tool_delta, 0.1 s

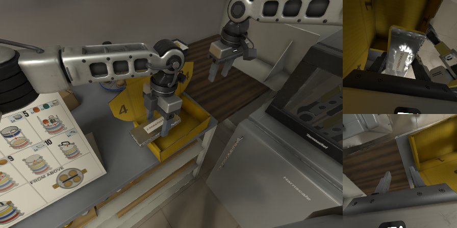R 164 325 450, -6 100 7, -86 -2 -52, 50. L -44 381 277, -18 97 -18, 63 -3 -78, 67. Base. Head -10 50. Camera 517, 0 77 64, 100 0 0

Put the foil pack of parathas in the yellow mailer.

R500500500 L517501501500501500498 B500500500
